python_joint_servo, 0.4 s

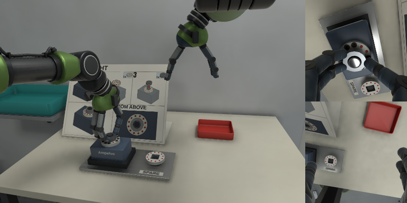R joints -1 32 66 40 -102 78, 657 -143 262, 9 1 -100, 30 -95 2, 126, tips 0 -75 146, 12 74 147, -12 74 147. L joints -15 4 78 7 -43 169, 536 94 99, 0 1 -100, 92 -38 0, 26, tips 0 21 144, 12 -22 146, -12 -22 146. Torso joints 836. Base. Camera -17 -187 419, 91 23 -34, 23 -97 -5
right.servo_j([-0.013, 0.555, 1.149, 0.693, -1.784, 1.369])
right.gripper.move(0.126)
right.move_thumb(0.000, -0.075, 0.146)
right.move_index(0.012, 0.074, 0.147)
right.move_middle(-0.012, 0.074, 0.147)
left.servo_j([-0.256, 0.077, 1.358, 0.123, -0.745, 2.942])
left.gripper.move(0.026)
left.move_thumb(0.000, 0.021, 0.144)
left.move_index(0.012, -0.022, 0.146)
left.move_middle(-0.012, -0.022, 0.146)
torso.move(0.836)
base.move(0.000, 0.000, 0.000)

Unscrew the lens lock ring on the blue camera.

right.servo_j([-0.013, 0.555, 1.147, 0.693, -1.784, 1.368])
left.servo_j([-0.220, 0.089, 1.346, 0.338, -0.810, 2.587])
left.gripper.move(0.033)
left.move_thumb(0.000, 0.025, 0.144)
left.move_index(0.012, -0.027, 0.146)
left.move_middle(-0.012, -0.026, 0.146)
